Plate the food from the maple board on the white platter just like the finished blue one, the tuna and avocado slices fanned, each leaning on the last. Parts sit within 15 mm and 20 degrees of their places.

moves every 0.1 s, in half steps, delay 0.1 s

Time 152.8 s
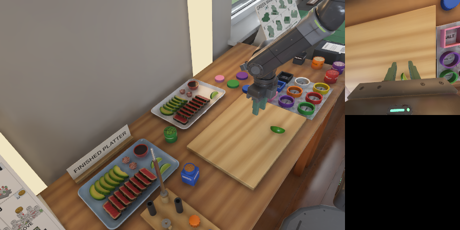C542 R571660415500600501567500574032e601523374

R554512431498458499500
R539512450500476500500
R527510467500490500500
R514504483
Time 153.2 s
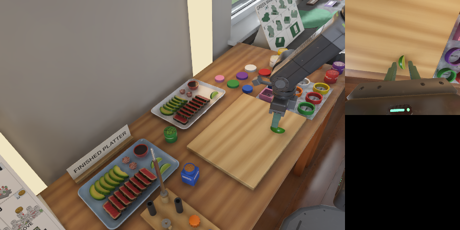C542 R580662404500600501549499587032e603521370

hold
hold
R500500500
hold
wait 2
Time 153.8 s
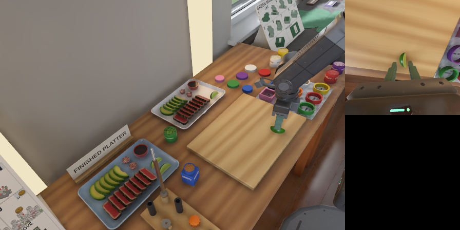C542 R581663403500600500549500587032e603521369

R502500501
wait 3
R501518498500502500497
R502536496500504500496
R501534498
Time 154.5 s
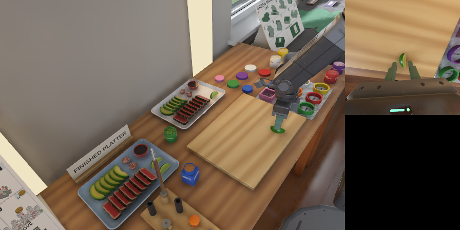C542 R581664403500600500550500587032e602521370

R501522498
R501510498500500500497
hold
R501500498500500500497
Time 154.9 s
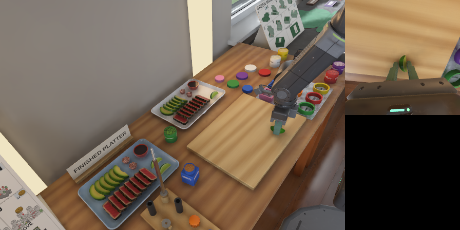C542 R581670402500600500551500586025e597525373

hold
R503498499499500502497
hold
R500500500500500500500
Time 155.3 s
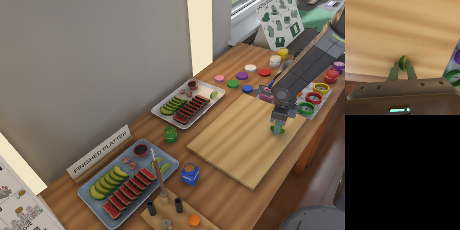C542 R581670402500600500551500586021e597525373

R500496500
R501480498
R498462504500502500500
R480454523500510500500
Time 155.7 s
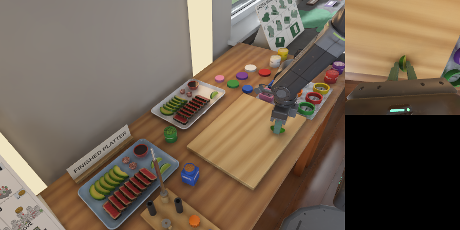C542 R581668402500600500551500586020e598524372

R461456550500520500500
R442470573500542500500
R432488586500562500500
R427498592500572500500
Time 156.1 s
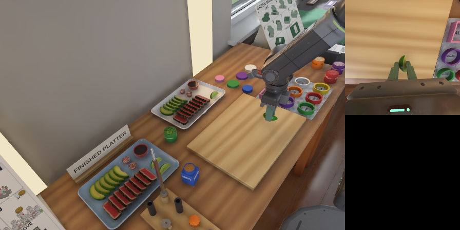C542 R571659415500600500570500572020e600524375

R427500592500576500500
R427500592502576501500
R428498590502576501500
R429498589502576501500
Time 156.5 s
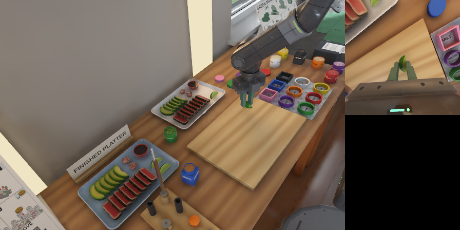C542 R557659432500600500595500530020e593531384

R429498589502576501500
R431500585502574501500
R432502582500570500500
R437508577500564500500
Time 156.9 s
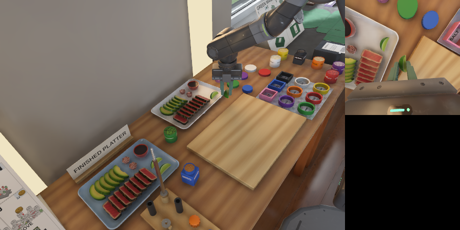C542 R541659452500600500596500474020e584542394

R442514573502556501500
R450518562502538501500
R460518549502522501500
R472516535502512501500
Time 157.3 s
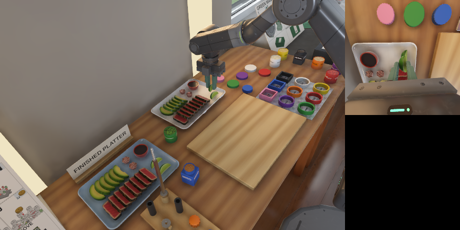C542 R527663469501600499577499436020e575560405

R483512523
R492506510
hold
hold
